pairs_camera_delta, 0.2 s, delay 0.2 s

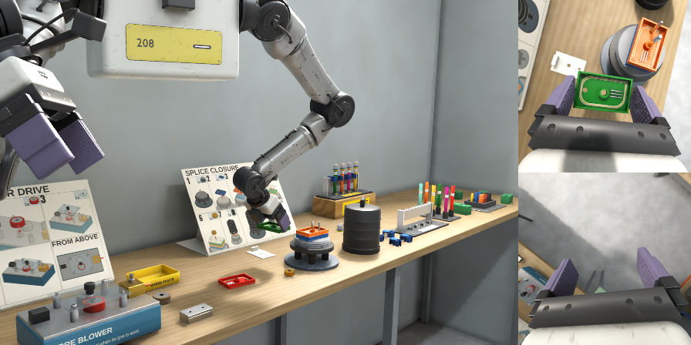R -200 -15 519, 56 83 6, 3 5 -100, 94. L 42 149 1481, 40 71 58, 75 11 -65, 85. Base. Camera 502, 1 -99 -15

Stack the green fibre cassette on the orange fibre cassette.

R: position x=+0 y=+0 z=+0 | L: position x=+29 y=-14 z=+5 rotation rx=-0.2 ry=+24.8 rz=+3.7 grip=-6 | base forward=+0 left=+0 turn_left=+0.0
